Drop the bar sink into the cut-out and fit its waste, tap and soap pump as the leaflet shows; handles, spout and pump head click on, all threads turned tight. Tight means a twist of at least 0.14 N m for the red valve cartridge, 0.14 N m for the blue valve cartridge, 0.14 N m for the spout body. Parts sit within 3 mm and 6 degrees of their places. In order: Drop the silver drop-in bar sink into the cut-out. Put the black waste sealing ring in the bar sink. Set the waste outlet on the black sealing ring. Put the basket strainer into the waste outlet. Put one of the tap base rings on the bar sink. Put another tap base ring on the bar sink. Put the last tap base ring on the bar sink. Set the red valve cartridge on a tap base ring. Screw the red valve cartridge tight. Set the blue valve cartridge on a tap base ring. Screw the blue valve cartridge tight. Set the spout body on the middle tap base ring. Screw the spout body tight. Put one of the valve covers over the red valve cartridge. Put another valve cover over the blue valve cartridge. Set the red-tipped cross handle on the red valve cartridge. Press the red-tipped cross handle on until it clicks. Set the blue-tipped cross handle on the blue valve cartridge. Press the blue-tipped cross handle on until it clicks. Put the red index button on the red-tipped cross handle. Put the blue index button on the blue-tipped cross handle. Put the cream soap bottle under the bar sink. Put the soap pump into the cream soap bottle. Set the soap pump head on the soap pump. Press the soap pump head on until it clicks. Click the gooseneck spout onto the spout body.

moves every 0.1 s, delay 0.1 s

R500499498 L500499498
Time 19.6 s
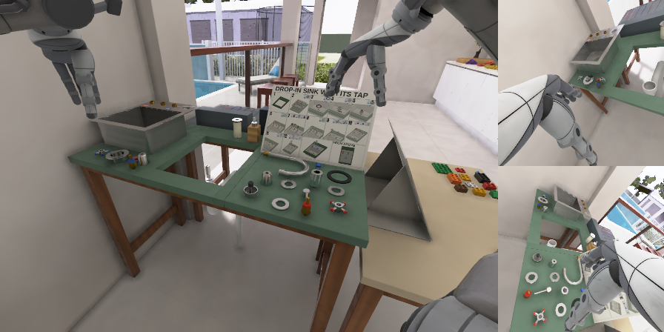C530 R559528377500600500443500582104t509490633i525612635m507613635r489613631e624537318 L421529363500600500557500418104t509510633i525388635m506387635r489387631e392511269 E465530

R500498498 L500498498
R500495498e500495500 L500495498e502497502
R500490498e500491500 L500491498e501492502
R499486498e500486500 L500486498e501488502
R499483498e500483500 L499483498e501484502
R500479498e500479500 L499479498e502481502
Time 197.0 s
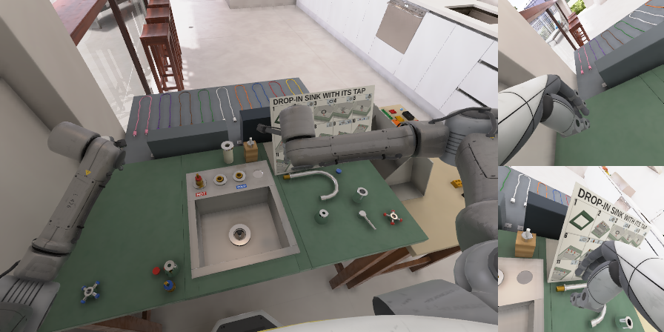C550 R536634373498600496536504593033t514526634i526576635m507575635r489543571e613572326 L392640368500600500542500409005t517460634i525439635m506439635r489457572e390623264 E488550

R544500473502491499500
R532506480501494500500
R517511488500497500500
R506509496500499500500
R501503499
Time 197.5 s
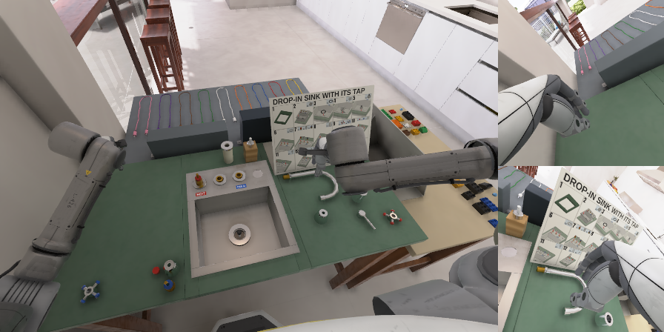C550 R555636362500600500522500598033t514526634i526575635m507575635r489543571e632565309 L392639368500600500542500409005t517460634i525439635m506439635r489457572e390623265 E488550

hold
hold
hold
hold
B500496500
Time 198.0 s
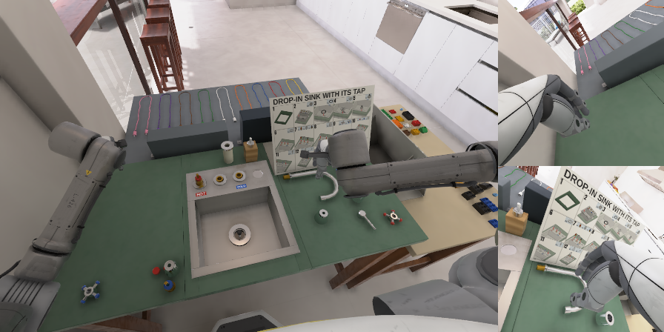C550 R556637361500600500522500598033t514526634i526575635m507575635r489543571e633565308 L392639368500600500542500409005t517460634i525439635m506439635r489457572e390623264 E488550

B500486501
B499471501
R504501500 B499457501
B499448502
B499444502
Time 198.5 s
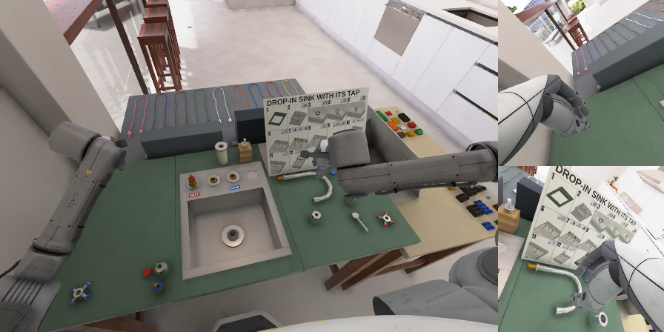C550 R557637362501600500522500598033t514526634i526575635m507575635r489543571e636565308 L394640368500600500542500409005t517460634i525439635m506439635r489457572e393623265 E488550

B498446502
B499452501
B499464501
B500478501
hold
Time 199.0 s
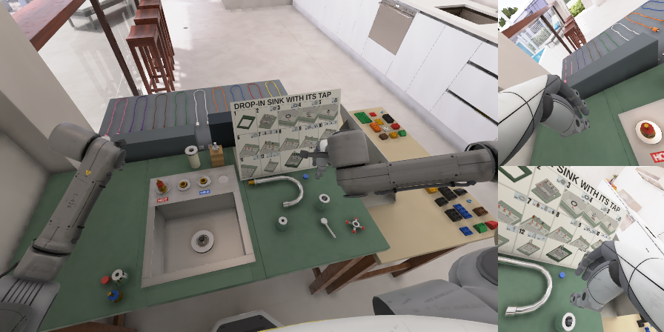C550 R555637361499600500522500598033t514526634i526575635m507575635r489543571e631565308 L391639368499600500542500409005t517460634i525439635m506439635r489457572e388623264 E488550

hold
hold
hold
hold
hold
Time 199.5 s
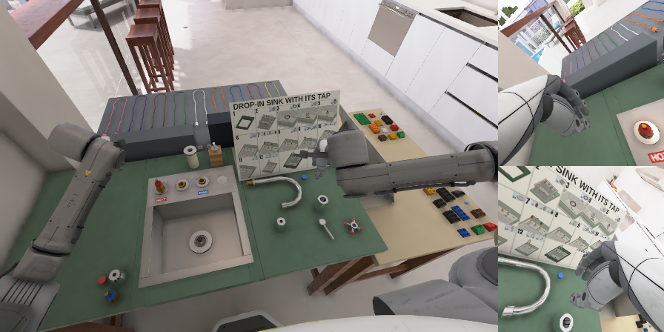C550 R556637361500600500522500598033t514526634i526575635m507575635r489543571e634565308 L393640368500600500542500409005t517460634i525439635m506439635r489457572e391623264 E488550

hold
hold
hold
R494494499500498500500t500503500i500498500m500498500 L500493493500502500500t499503500i500497500m500497500
R488490499500496500500t501506500i500494500m500495500 L502486485500506500500t499507500i500494500m500494500
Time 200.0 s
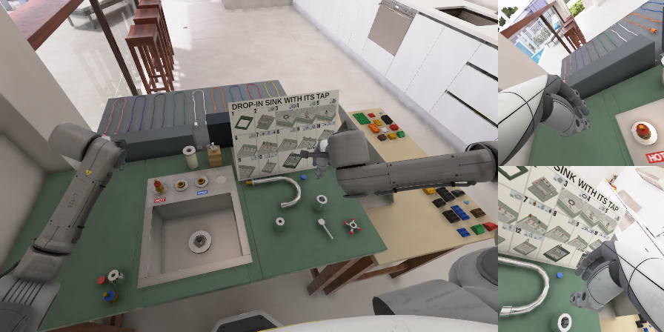C550 R556637361500600500522500598033t514526634i526575635m507575635r489543571e633565308 L392640368500600500542500409005t517460634i525439635m506439635r489457572e390623264 E488550

R473496500500492500500t501509500i500491500m500491500 L505488469500512500500t498510500i500491500m500490500
R458507500500487500500t502510500i500490500m500490500 L507494453500518500500t498511500i500489500m500489500
R450515498500482500500t500502500i500499500m500499500e474523523 L508501444500525499500t498511500i500488500m500489500
R450518496501477500500t501511497i499495498m500496498r500501499e476520519 L509504442500532499500t498511499i500488500m500489500
R453520489501470500500t500501500i500498500m500498500r500500501e483516512 L509505443499539499500t498511499i500489500m500489500
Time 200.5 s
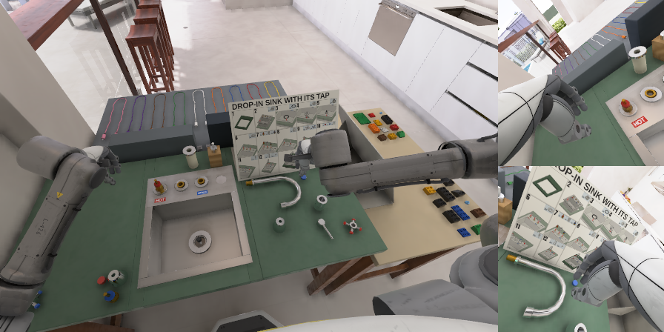C550 R540639362500600499503501600013t516536634i526566635m507565635r489543571e625571316 L395636350499600501517501401030t515472634i525426635m506426635r489457572e382624248 E488550

R457520480500465501500t500502501r500500501e488512507 L509505446499544499500t498512499i500489500m500489500
R462519471500461501500t500499501i500498501m500498501e493507504 L509505449499547499500t498512500i500489500m500489500
R466517464500458501500t500502500i500499500m500499500e494502504 L509504451499547499500i500492500m500492500
R471516460500456501500t501515495i499493498m500493498r500501497e496498504 L508504452499548499500
R474515456500456501500t500501500i500498500m500498500r500501500e494495507 L508505452499548499500e478469485
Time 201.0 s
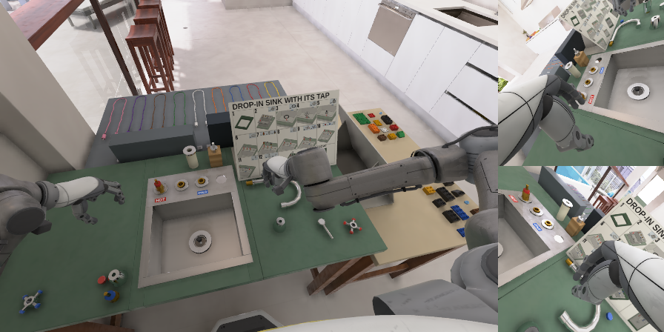C550 R518649351501600500442501581007t517539634i525563635m507563635r489543572e618577321 L401639323498600501442500419064t512489634i526409635m507409635r489457572e366612222 E488550

R478514454499459501500t500507498i499496499m500497499r500500499 L508506450499547498500e484475489
R479513452499463501500t499493502i500502501m500502501r500500502 L509507447498546498500e488479491
R480513452499469501500 L508510445498541499500
R481514452499475501500i501502501m500502501r500500501 L508512445499534500500
R482519454499481501500 L506519447499527500500
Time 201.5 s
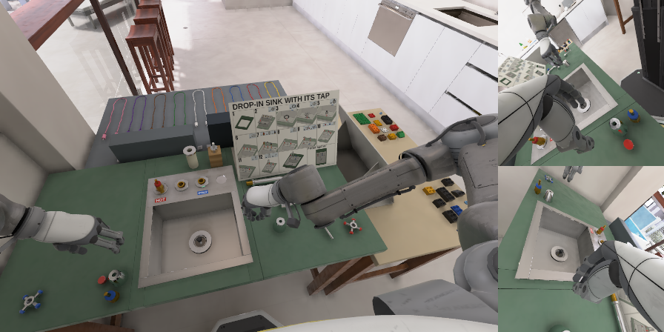C550 R505657327500600501403500524002t517542633i525561635m507560635r489544571e612576326 L405643296499600501401499489067t512491634i526408635m507408635r489457572e358599213 E488550

R484522459499485500500 L505526453498521499500
R491522474499490500500 L503527470498513499500
R497518489 L501522487499507500500
R500511498500499500500 L501512497
hold
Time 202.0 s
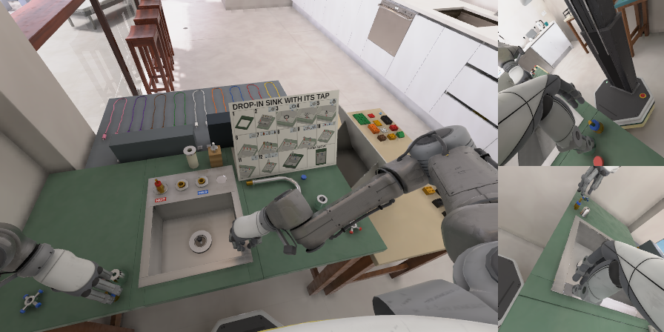C550 R498668311500600500400500501005t517540634i526561636m507561635r489544572e604586328 L407655278500600500402500522067t512491634i526408635m507408635r489457572e359598205 E488550

hold
hold
hold
R501499499
L502500500
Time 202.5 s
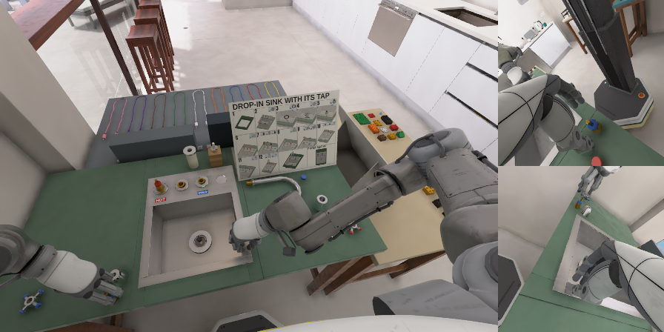C550 R498669311500600500400500500005t517540634i526561636m507561635r489544572e603587328 L407656278500600500403500522067t512491634i526408635m507408635r489457572e359598204 E488550

hold
hold
hold
L501507499t501495500i500504500m500503500
L501516499t501492500i500508500m500507500
L502524500t502489500i500511500m500510500e509516501
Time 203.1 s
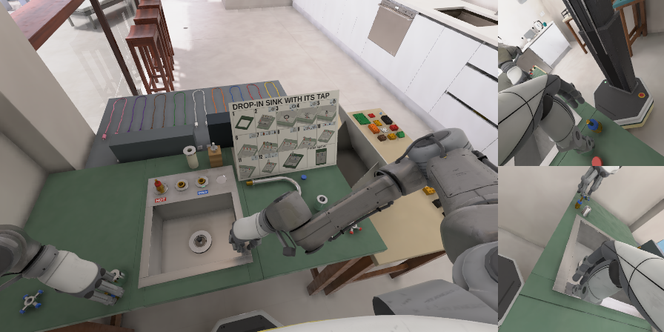C550 R498669311500600500400500501005t517540634i526561636m507561635r489544572e603587328 L407657278500600500403500522066t512490634i525408635m507408635r489457572e359599205 E488550

L502528500t502489500i500511500m500511500e511518501
L501525499t502490500i500511500m500511500
L501518499t501491500i500511500m500511500
L501509499t501491500i500511500m500511500
Lt501491500i500510500m500511500
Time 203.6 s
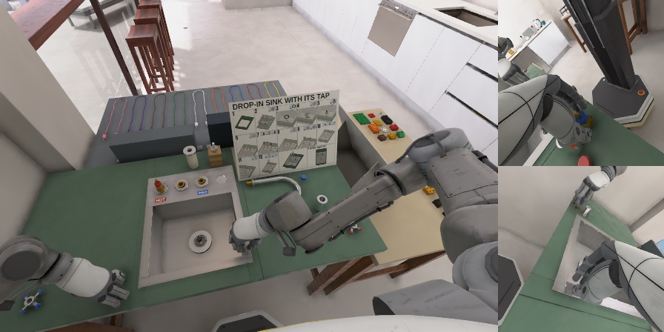C550 R498669311500600500400500501005t517540634i526561636m507561635r489544572e603587328 L407670278500600499402500522034t514475634i526425635m506424635r489457572e364606204 E488550

Lt501491500i500505500m500505500
Lt500497500i500503500m500504500
Lt500498499m500502499r500500499
Lt500493497i499505498m500505497r500500497
Lt501486495i499507497m500507496
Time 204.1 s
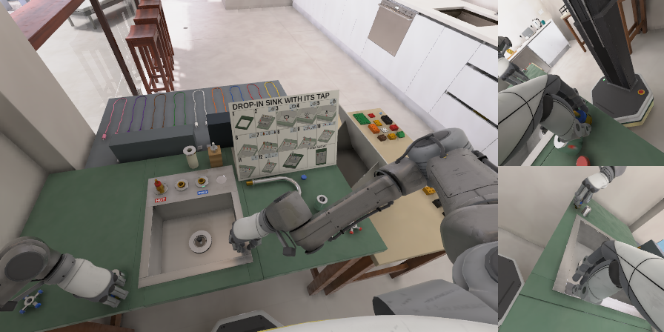C550 R498669311500600500400500501005t517540634i526561636m507561635r489544572e603587328 L407671278500600500403500522020t515469634i526433636m507433636r489457572e364606204 E488550

Lt501486496r500500497
Lt501485496i499508498m500506498r500500497
Lt501485496m500507498r500500497
R501500499 L501498499t501485496r500500497
R501503499 L501492499t501485496i498509497r500500497
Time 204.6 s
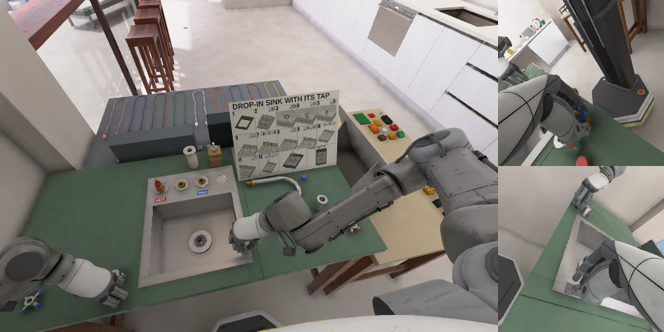C550 R498669311500600500400500501005t517540634i526561636m507561635r489544572e603587328 L407671278500600500403500522017t516467633i526434635m507434635r489456567e364606204 E488550

R501506499 L501484501t501485496r500499497
R501506499 L505473508500499500500t501485496r500499497
R501506499 L509466518500497500500t501485495r500499497
R501506500 L515471531500495500500t501485495r500499498
R501506500 L521482542500494500500t501485495
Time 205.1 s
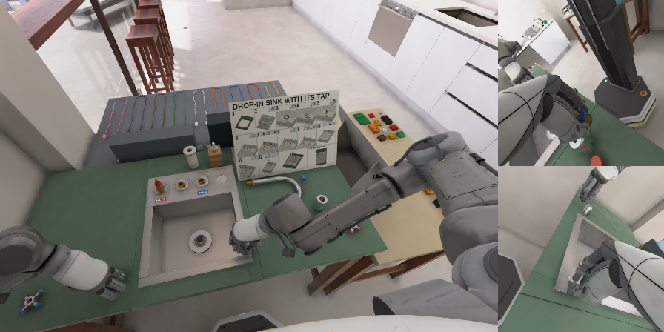C550 R498671311500600500400500500005t517540634i526561636m507561635r489544572e603589327 L409661282500600500402500520017t516467634i526434635m507434635r489455562e361603208 E488550

R501506500 L524491548500493500500t501485496r500498499e512523546
R501504499 L524496549500491500500t501485496
R501504499 L524498548501489499500t501485496
Rt500500501 L524499548501488500500t501485495
L524500549501487500500t501485495
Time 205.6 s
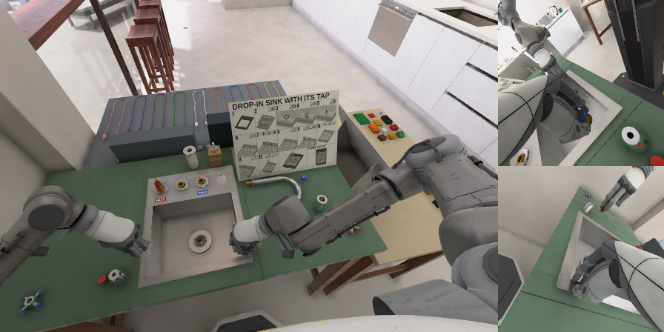C550 R498673311500600500400500501005t517540634i526561636m507561635r489544572e603590326 L420656306500600499400500506017t516467634i526434635m507434635r489453560e367613230 E488550

L524500549501486500500t501485495
L524499549501485500500t501485496
L524499549501485500500t501485496e526513536
L523500549501486500500t501485496e528511536
L523500548501487500500t501485495
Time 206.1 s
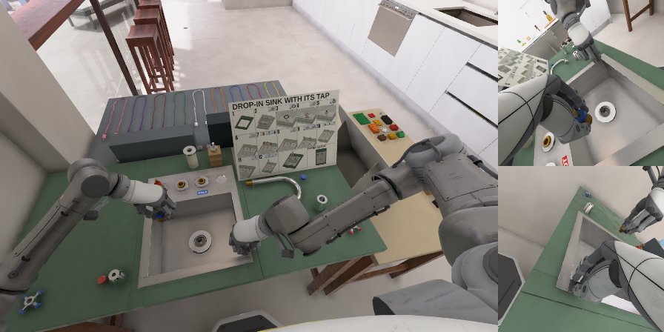C550 R498673311501600500400501500005t517540634i526561636m507561635r489544572e602589327 L433656333500600499402500480017t516467634i526434635m507434635r489453560e378620251 E488550

L523500548502488500500t501485495
Rt500499500 L523500548502489500500t501485495
L523500548501491501500t501485496
L523501549501493501500t501485496
L522506546501495500500t501485496
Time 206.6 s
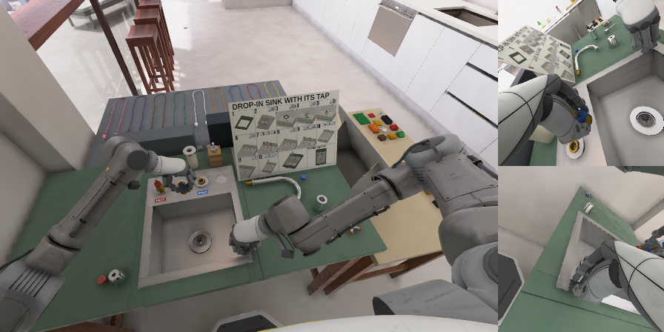C550 R498673311501600500400501500005t517540634i526561636m507561635r489544572e602590326 L445656359500600498408500461017t516467633i526434635m507434635r489453560e393620272 E488550

L519512541502495500500t501485496
L512516526t501485495
L505517510t501485495
Rt500498501 L500512501t501485495
L498504499501499500500t501485496
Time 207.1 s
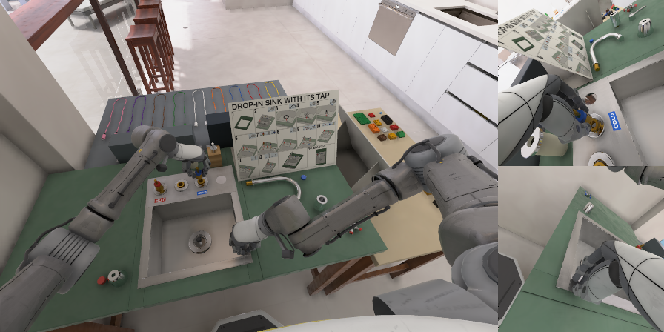C550 R498673310500600500400500500004t517541634i526561636m507561635r489544572e602590326 L453663376500600499411499455017t516467633i526434635m507434635r489453560e404618285 E488550

Lt501485496
Lt501485496
Lt501485496
Lt501485495
Rt500498501 L499500498t501485495
Rt499497501 Lt501485495
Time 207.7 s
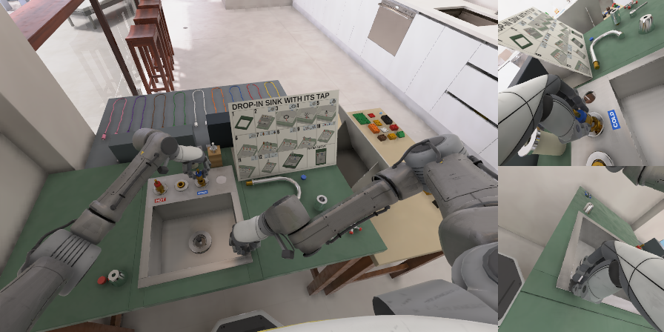C550 R498673311500600500400500500005t517541634i526561636m507561635r489544572e602590326 L453664376500600500411500454017t516467634i526434635m507434635r489453560e405618284 E488550

Lt501485496
Lt501485496
Lt501485496
Lt501485496
L500501500500500499500t501485496
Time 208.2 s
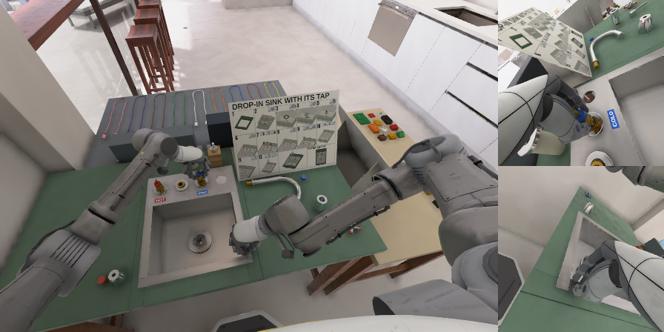C550 R498673311500600500400500500005t517540635i526561636m507561635r489544572e602590326 L453664376500600500411500454017t516467634i526434635m507434635r489453560e404618284 E488550

L500505500499500498500t501485495
L500508500499500498500t501485495
L500508500t501485495
L500506499t501485496
Lt501485496
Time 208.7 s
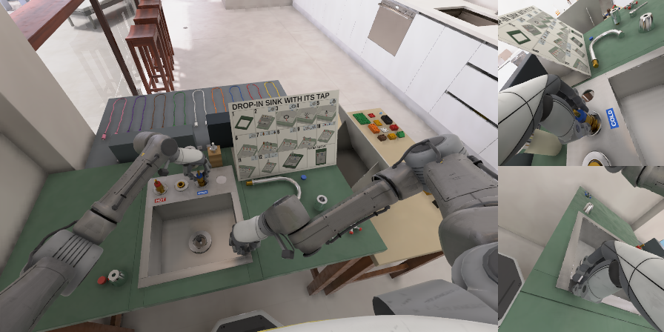C550 R498673311500600500400500500005t517540635i526561636m507561635r489544572e602590326 L453667376502600499411501454017t516467633i526434635m507434635r489453560e405619284 E488550

Rt499496501 Lt501485496
Rt499496500 Lt501485496
Lt501485496
L500499499500502500500t501485496
L500499499500504500500t501485496
Rt499497501i500499500 L500499499500508500500t501485496
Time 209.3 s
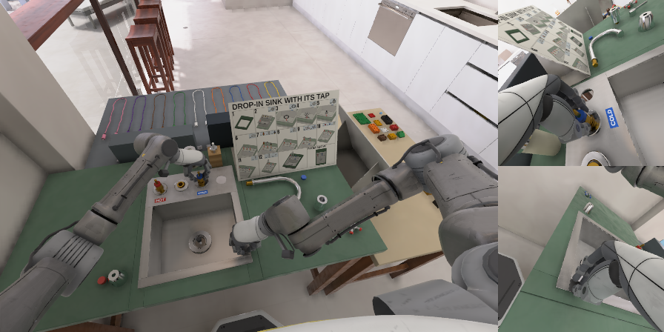C550 R498673310500600500400500500005t517540634i526561636m507561635r489544572e602590326 L453668376502600499411501455017t516467634i526434635m507434635r489453560e406619284 E488550

Rt500505499i499496499m500497499r500500498 L500499499500514500500t501485496
Rt501513496i498493497m499494497r500500497 L500499499500523500500t501485495
Rt501516495i498492497m499492497r500500497 L500499499500531500500t501485495
Rt501511496i499492497m500496498r500500497 L500499499500536500500t501485495
Rt498492503i501502501m501505503r500500502 L500499498499538500500t501485496
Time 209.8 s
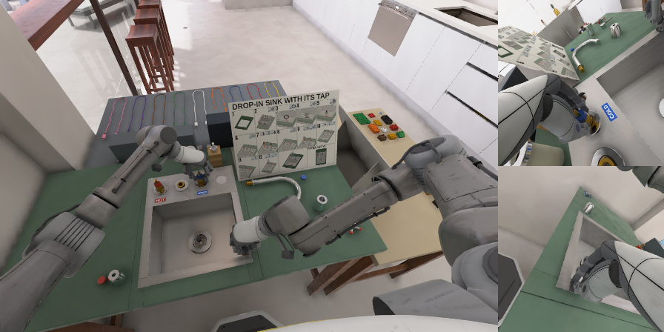C550 R498674310500600500400500500000t518548631i525559635m506556633r489544569e602590326 L454668376502600499401502487017t516467634i526434635m507434635r489453560e407611293 E488550

L499499498499538500500t501485496
Rt498492503i500503501 L500499499500537500500t501486496
Rt498491503i500503501 L500499498500533500500t501486496
Rt498490503m500504502 L500498496500525501500t501486496
Rt498490503 L499498495500513502500t501486496e535474516
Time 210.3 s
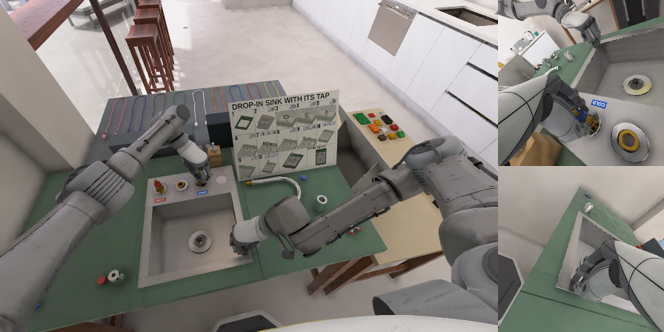C550 R498673311500600501400500501000t518546633i526561635m507559634r489544571e602590326 L453668376502600497414503552017t516467634i526434635m507434635r489453560e427592312 E488550

Rt498489503m500504502 Lt501485496e510490505
Rt498488503i500499500m500504502 Lt501485495
Rt498487503 Lt501485495
Rm500504501 Lt501485495
Rt498487502 L499498496500500500500t500492498i499505499m500504499
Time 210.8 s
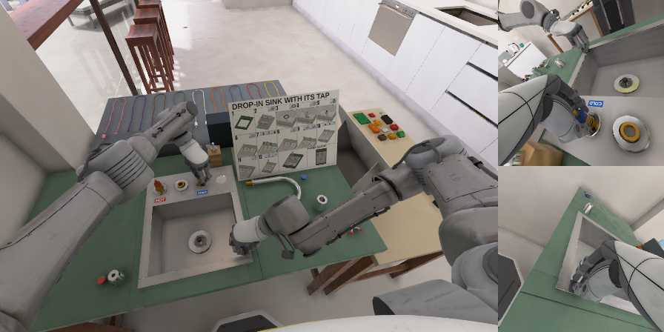C550 R498673310500600500400500500001t517543634i526561636m507560635r489544571e602590325 L453668376500600497421502561017t516467634i526434635m507434635r489453560e436585316 E488550

Rt498487502 Lt500499500i500501500m500501500
Lt500501500i500499500m500499500
Rt498488502m501502501
Lt500501500i500499500m500499500
Rt498490503 Li500499500m500498500
Lt499504500i500495500m500495500
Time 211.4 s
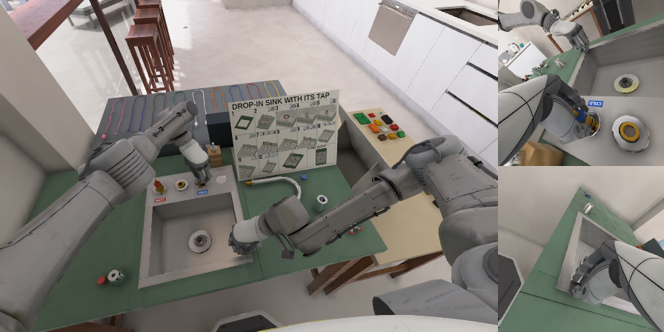C550 R498673310500600500400500500007t517538634i526561636m507562635r489544571e602590326 L453668376500600497421502561021t515470634i526432636m507433635r489453560e437585316 E488550

Rm500501501 Lt499505500i500493500m500491500r500502505
Rt498492502 Lm500491499
Rm500498500 Lt500502500m500496500r500501506
Rt499493501m500498499 Lr500501506
Lm500502501r500501505
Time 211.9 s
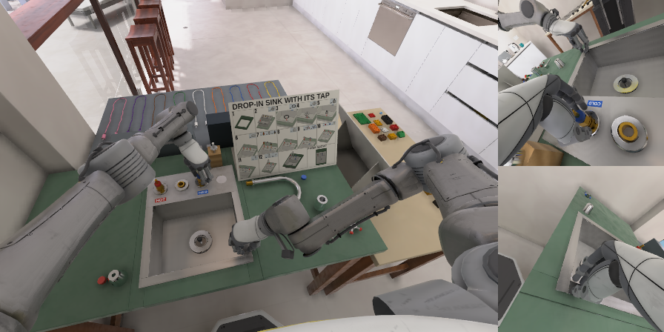C550 R498673310500600500400500500008t516538635i526561636m507563636r489544571e602590326 L453668376500600497421502561034t515474634i526425636m507423635r489455566e437585316 E488550

Rt499494501 Lm500501500r500501504
Lm500501500
Rt499495501
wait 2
Rt499496501
R501504499 Le495502498
Rt499496501
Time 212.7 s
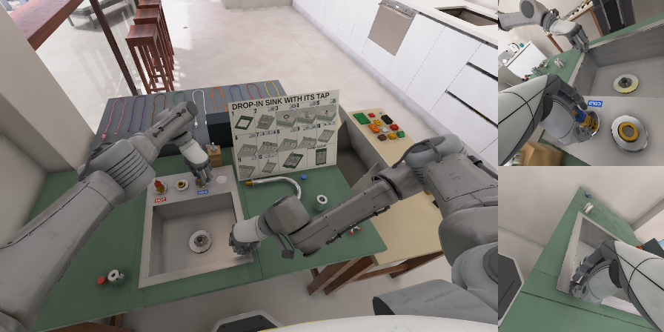C550 R498673310500600500400500500007t516538635i526561636m507561635r489544571e602590326 L453668376500600497421502561033t514474634i526425636m507425635r489456571e436585316 E488550

Rt499496501e500501503 Le480513495
R501503499t499497501e500502504 L500497496e474519493
Re501505504 Le477520494
R500503499e501507503 Le485517497
Re502507504 Le488516498
